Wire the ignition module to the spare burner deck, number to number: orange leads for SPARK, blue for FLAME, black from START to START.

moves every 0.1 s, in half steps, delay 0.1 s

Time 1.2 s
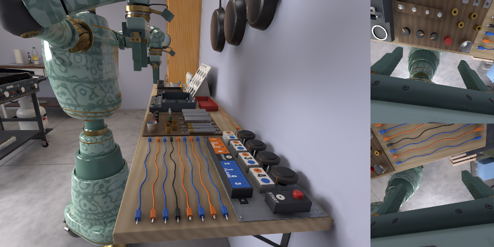C520 R470516409500600499504499400110e407485382 L465543521499600501504501400110e467491593

hold
B501498500
B502492498
B505484496
R500502496 L500500496 B507475495
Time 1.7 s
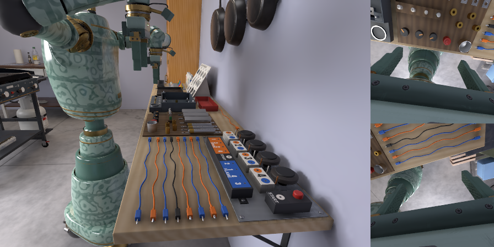C520 R470515407500600499503499400110e407485381 L466543519499600500503500400110e467491592

B509468494
B511461492
B513455490
B515450489
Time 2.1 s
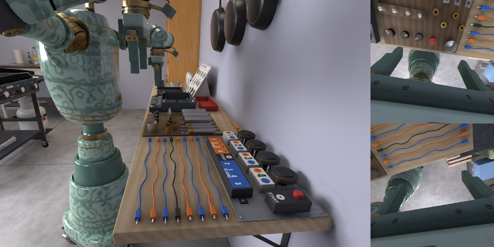C520 R473515391500600499501499400110e409485368 L470543503499600501501501400110e473491578

B516445488
B517441488
B517439487
B518438487
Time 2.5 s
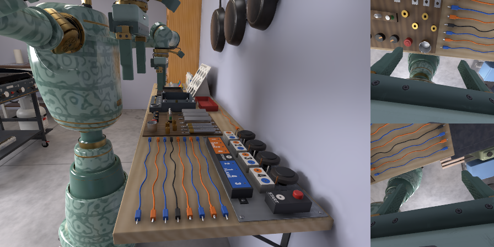C520 R476516364500600499498499400110e411485344 L478543476499600501498501400110e482491552

B518438487
B518439487
B517441487
B516444488
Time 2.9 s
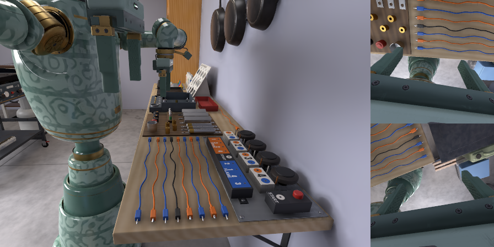C520 R478516334500600499494499400110e413485317 L484544446499600501494501400110e492491521

B515448489
B513454490
B511460491
B510467493
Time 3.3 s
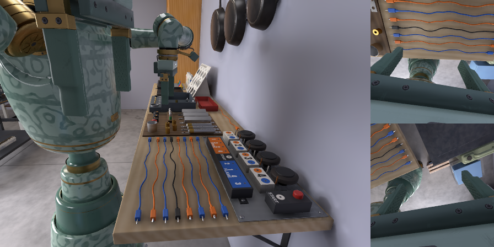C520 R479516309500600499491499400110e413485294 L489544421499600501491501400110e499491495

B508475495
B505482496
B503491498
hold
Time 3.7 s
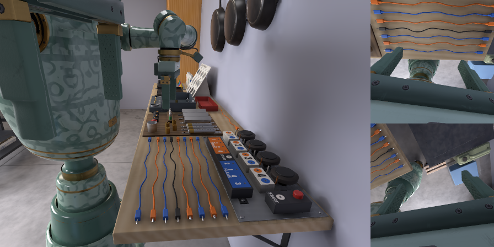C520 R479516298500600499489499401110e413485282 L490544410499600501489501401110e502491482

hold
hold
hold
hold
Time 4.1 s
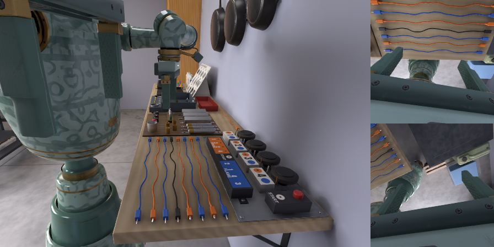C520 R479516299500600499489499401110e413485281 L491543410499600501489501401110e503491481

R514514517500498500494 L507506517500502500494
R529528537498496501487 L516512537501504502487
R544540551494488506500 L525518555506508506500
R549548557491480509494 L530520559509514509494
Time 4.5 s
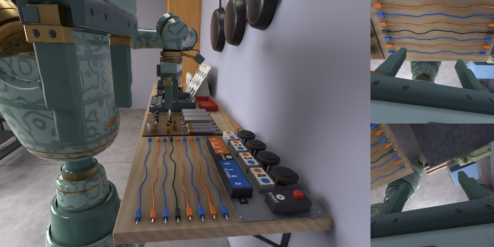C520 R483520303499600498491498400097e416483281 L493545415498600502487501401097e502492485

R549552557491474512500 L530520559512520509500
R548548554489470513494 L526520556513524511494e494520531
R546544550486468512500 L524520553514524513500
R542544548486468512494 L523520551514524513494
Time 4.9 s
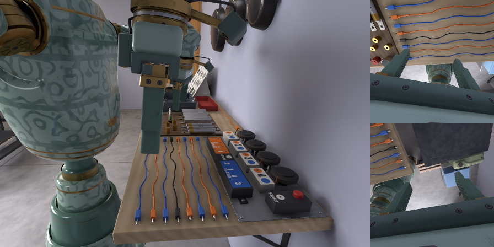C520 R494530315491599489512490401085e433476285 L499550427491599511472508404085e501495493

R541544546486468512500 L524520548514524513500
R540542544487468514493 L522520545514524513493
R537542543487468514500 L521518543514524513500
R536540542486468512494 L519518544514524513494
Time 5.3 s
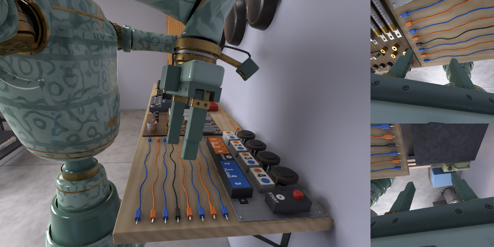C520 R503540325484596476536483408072e452474294 L504554437484596522454513412072e500497497

R535538540486468512500 L519518542514524513500
R534538538487468514494 L519520540516524512494e500514496
R533538535487468514500 L517520536514526513500e501514493
R530536534486468512500 L516520534514526513500e502502492
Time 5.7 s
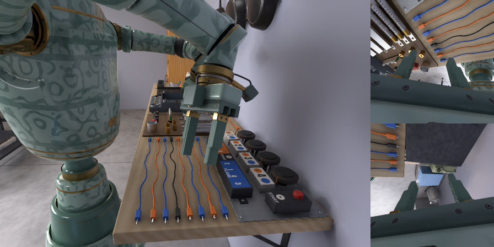C520 R511548333482591462558479422060e467477306 L508559446480591535438516424060e500499497

R529534532486468512500 L515518533513524511500e503492489
R528534530487468514500 L515518531513524511500e504490486
R525534530487468514500 L514518529514524513500e503490485
R524534528486468512500 L514518529514524513500e504492482
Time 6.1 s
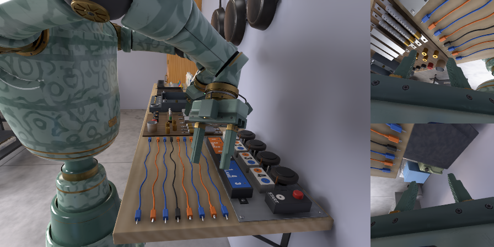C520 R517556340483584449577479440060e478482318 L511563453479585548423516438060e501499495

R523532526486468512500 L512518526513526511500e505492479
R521532525487468514500 L511518524513526511500e504496477
R519528522487468514500 L511518524514524513500e504500475
R518528520486468512500 L511518521514524513500e502506478
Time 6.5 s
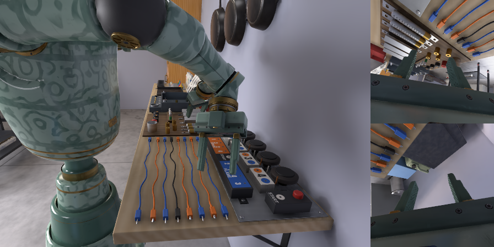C520 R522563346488577437591483462060e484489330 L514567459481578560412513455060e502497491

R517530518486468512500 L508520519514524513500e502508478
R517528518487468514500 L507518517514526513500e501506477
R514526517487468514500 L506518515514526513500e501510477
R513524516487468514500 L508518514513524511500
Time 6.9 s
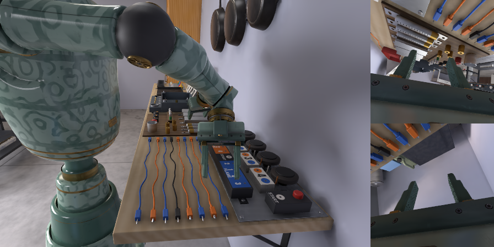C520 R526569350496569428598490485060e487497338 L516571463485570570404507473060e502499486

R512528514487468514500 L508522514513522511500
R511532512488470511500 L505526513513522511500
R508538511492480507500 L504532511508514507500e497522486
R507538508496492502500 L504532507504506503500e495520491
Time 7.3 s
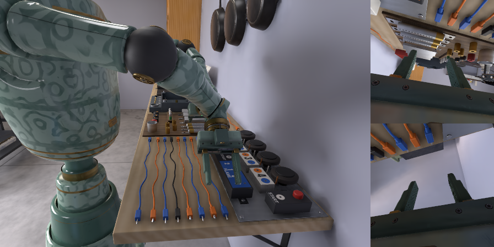C520 R528576353506562422600499508060e487504344 L518576465492562578401500489060e502503482

R503524505 L502522504500502500500e496514497
hold
hold
hold
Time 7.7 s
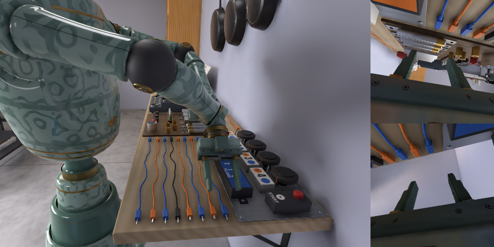C520 R529580354507561421600500509060e487509347 L518580466493561579400500491060e501506480

hold
hold
R504524500500498500461 L501528502500500500461
R509546500 L501556502
R510558501 L499566503
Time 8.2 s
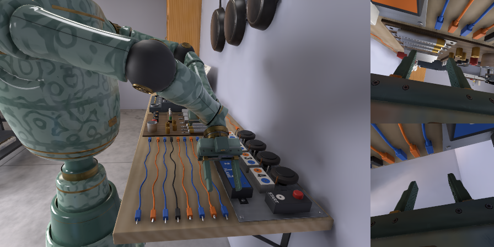C520 R529582354508561422600500510052e486510348 L518582466493561579400500491048e501508480

R509554500 L500556500
R503542501 L498542501
R500530500 L498530501
R500520500 L500520500
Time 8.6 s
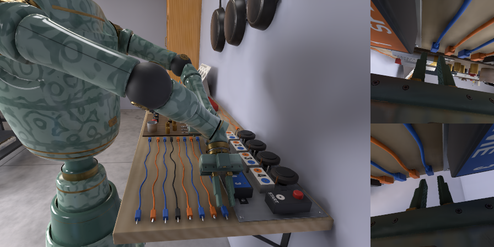C520 R531593353508561421600500510021e484519353 L518594467492561579400500490021e498518478

R500514500 L500514500
R500508500 L499508498
hold
R498500501
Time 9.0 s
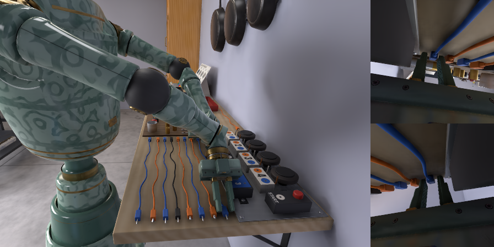C520 R531596354508561421599500510021e483522355 L518598466493561579400500491021e497521477

R498500501500498500479 L500500500500500500479
hold
hold
hold
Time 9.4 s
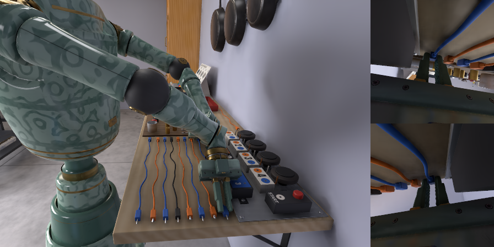C520 R531597354509561422599500511012e483522355 L518598466493561579400500491012e497521476

R500494500 L498494501
R500474500504502498500 L501474497496500500500
R503452501510504497500 L508452493492500498500
R504444500519510494500 L514446488482498496500
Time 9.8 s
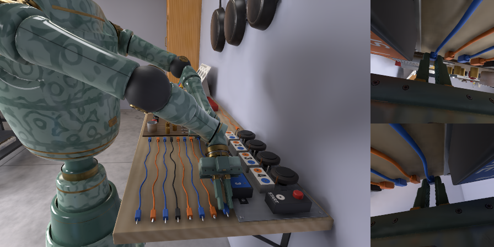C520 R531593354509563423599499510012e484520353 L519594466493563577400500491012e497520478

R508448498529514491500 L519448485470496496500e509464554
R510454497533516489500 L525454479465496494500
R511458494534516488500 L529460477464496492500
R510462492534516488500 L530462472466498491500
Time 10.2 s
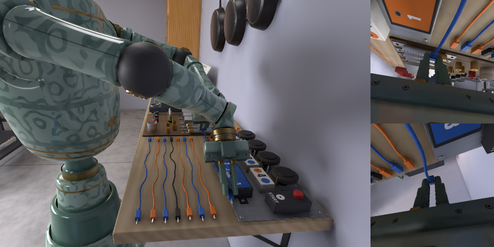C520 R533583353507577437600491500012e485510341 L524584462494578562401502488012e500511488

R513462491534516488500 L535462467465498494500
R514466492534516488500 L537464464465496494500
R516466491534516488500 L539468463465496494500
R514470492534516488500 L541470459466498491500
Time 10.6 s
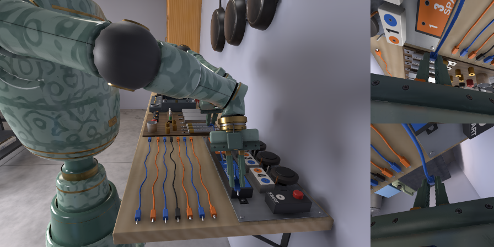C520 R536575352508590458598484485012e482504328 L531577455497592540401503485012e499508495

R515472494534516488500 L541472455464498492500
R514474497534516488500 L540474453464496492500
R515478499534516488500 L539478454464496492500
R514482501534514488500 L538482452464498492500
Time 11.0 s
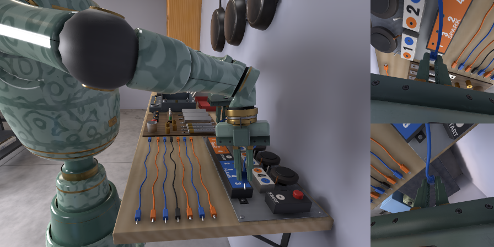C520 R539570351512597480593482469012e477502318 L540571445501599515402504482012e499509497

R514486504534514488500 L537486450464498492500
R512490509536516487500 L533490448464496492500
R511492512536516487500e474508469 L533494448464496492500
R510496518534516488500 L531498449464498492500
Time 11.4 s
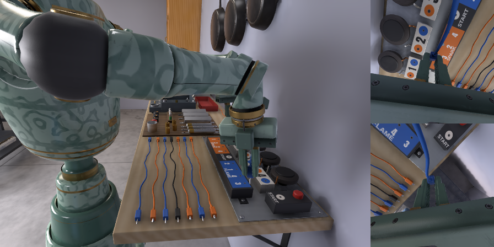C520 R542568352520598504587484454012e471504310 L548569435506599489402503478012e498512497

R510500522534516488500 L526502447464498492500
R508506527534516488500 L522506449464496492500
R506508531534516486500 L521510450465496494500
R505512534535516485500 L518514449465496494500
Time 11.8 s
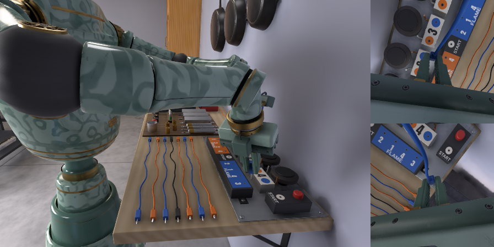C520 R544568357530592525580490441012e466508306 L554569424511593464403502475012e497517495

R505516538534514488500 L517518447466496491500
R508526548531512490500 L516528441468498492500
R510534556523510492500 L517536439475498496500
R511538549513506495500 L516540446
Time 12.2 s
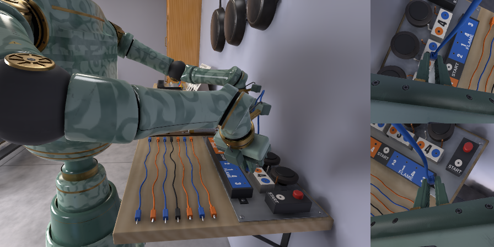C520 R546573366541581542573499432012e462515304 L558574412516581444404500473012e494525491

R508534536 L511538462
R505520518 L503524480
L499510494
hold
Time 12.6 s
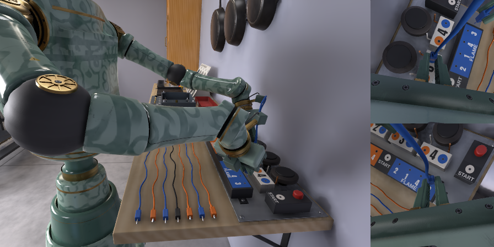C520 R548579372542579544572500431012e464520309 L560580405517579441404500472012e494528482

hold
R498500501
hold
hold
hold
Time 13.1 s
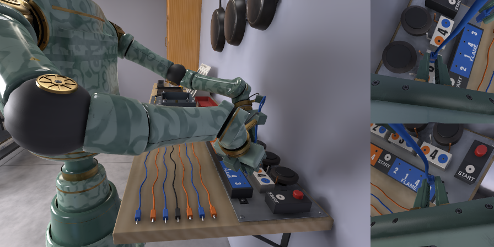C520 R548579372542579544572500431012e464521309 L560580406517579441404500473012e494528481

R496518502 L495514496
R495534503 L492528493
R494528501 L492526493499500498500
R498510501 L497514495
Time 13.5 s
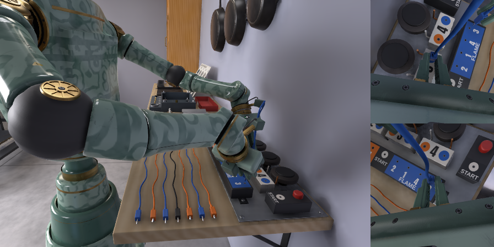C520 R547584373542579545572500431012e464522310 L559584405517579441404500473012e493529480

R502506504 L500510496
R503514505 L501514493
R504526503 L500526496
R500536500 L500534500
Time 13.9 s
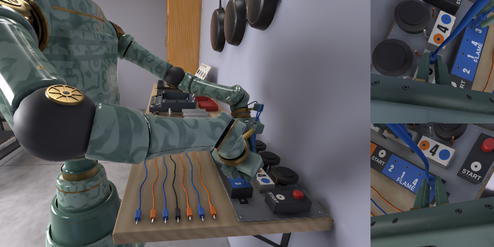C520 R548586374543579545572500431012e464524311 L559587403517579441404500473012e492531478

R498538496 L501538502
R499538498 L501542502
R499534498 L500538500
R498532496 L498532501
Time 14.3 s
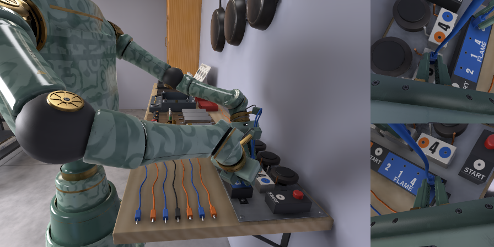C520 R547589374544577545572499431012e464526313 L559590404518577439404501472012e491532476

R499520498 L500520500
R499508498 L500508500
R499500498 L500502500
R498496496 L498496501
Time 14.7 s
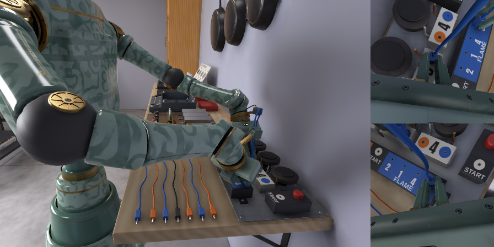C520 R548589374543578545572500431012e464526312 L559590403517578440404500473012e492532477

hold
hold
hold
R498496496
R498498501500500500500
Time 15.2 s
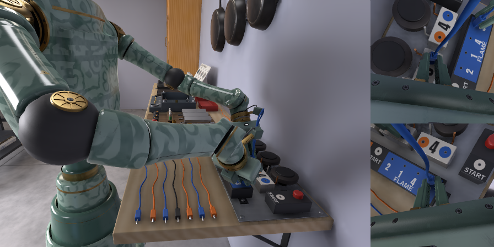C520 R548589374542579545572500431012e464526312 L559590403517579441404500473012e492532477

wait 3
R497498499500500500510 L498496501500500500510
R497498499500500500509 L498496501500500500509
hold
hold
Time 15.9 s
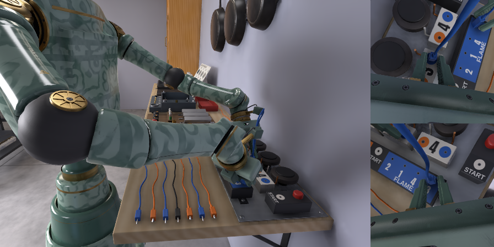C520 R547588374542579545572500431021e464526312 L559589403517579441404500472021e492532477

R500498500 L499498503
R493484492 L494480515
R484468484 L489460529
R474458478492498502500 L477446546507500501500
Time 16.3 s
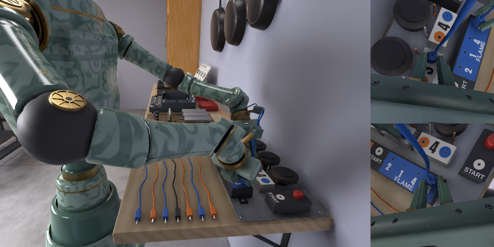C520 R547587373542579545572501431021e464525311 L559588405517579441404500472021e492532479

R471456477484494504500 L468442558515502503500
R472464479475490509500 L464452556523504505500
R475476484470486512500 L465468549530504509500
R478484485466484512500 L463482545534504509500
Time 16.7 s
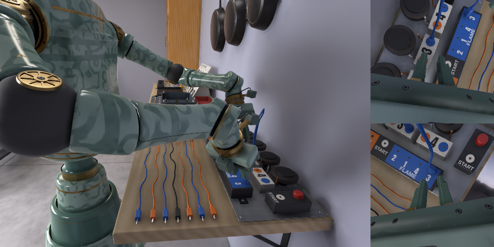C520 R542579368538584538575495434021e462518306 L554577416516584449404502473021e492528494

R479488486466484512500 L460486547536504508500
R479490486464484513500 L457490551536502508500
R477492487464484513500 L455494552536502508500
R476496486466484512500 L453498555536504508500
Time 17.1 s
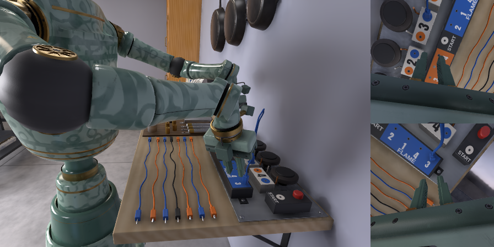C520 R537576365528594519583487445021e467512308 L545573426510595471403503476021e494521498

R476500486466484514500 L450502555537504509500
R476502486466484514500 L448506556537504509500
R479504486466484512500 L448510556536504508500
R479506486466486512500 L450514555536502508500
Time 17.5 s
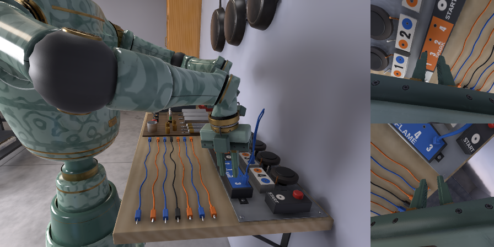C520 R533576362518598497590483459021e472508312 L535574437505600497402504479021e495516502

R479508486466486512500 L452516554536502508500
R481512485466484512500 L451518552537504509500
R483514486466484512500 L453520548537504509500
R483516486466484512500 L457522546536502508500
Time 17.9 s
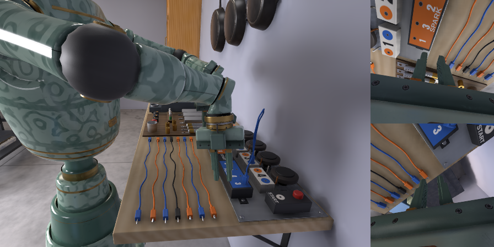C520 R529578359511596474595482474021e477506319 L525577449500598522402504483021e496512503

R484516488466486512500 L460524544536502508500
R486518487466486512500 L465524540536502508500
R489520488466484512500 L469524535536502508500
R492522489466484512500 L473526530534504509500
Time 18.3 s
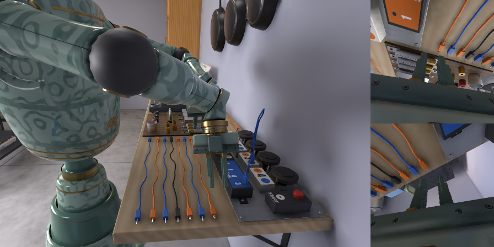C520 R525581356507587451598486489021e482507328 L517582458496588546401503486021e498511499

R492522490466484512500 L478526526534504509500
R492524490466484512500 L482526521535502506500
R495526491467484511500 L485526518535502506500
R496528493473488508500 L489530513528502505500
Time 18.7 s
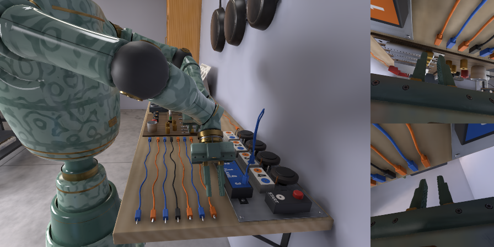C520 R524586354507573432600494503021e484511338 L512587464493573568401501488021e499512489

R497530495481492506500 L493532508518502504500
R499520498489496504500 L498520505510502501500
hold
R498500501 L500500500
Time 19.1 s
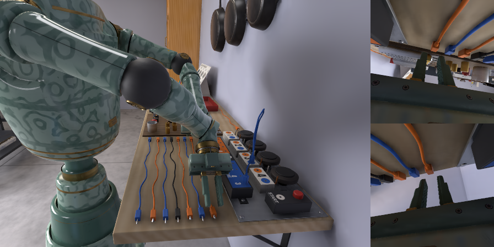C520 R524592353508562422599500510021e484517346 L511593466492562578401500490021e499517480

R497500499
hold
hold
R499508503 L497508499
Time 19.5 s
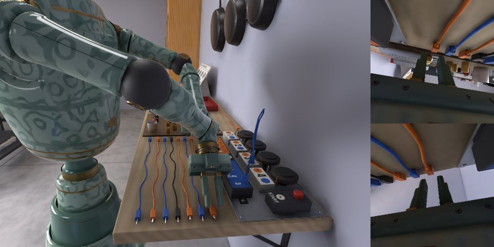C520 R524592353508561422599500510021e484517346 L511593466492562578400500490021e498517480

R497518504 L496518497500498500500
R497520504 L498520496
R499516503 L499516498
R500510500 L500510500
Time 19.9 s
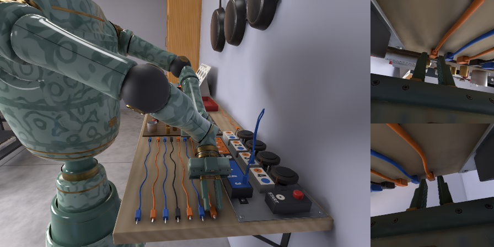C520 R523595353508561422599500510021e484519348 L511597466491562578401500489021e498520479

R500504500
hold
hold
R498500501500498500479 L500500500500500500479
hold
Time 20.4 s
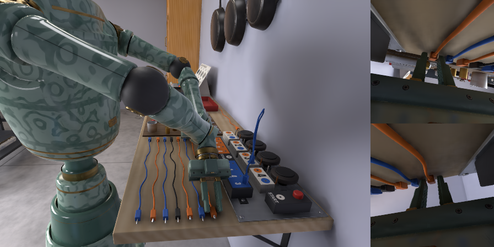C520 R524596353508562422599500511021e483521349 L511598466492562578401500489021e497521479

hold
hold
hold
hold
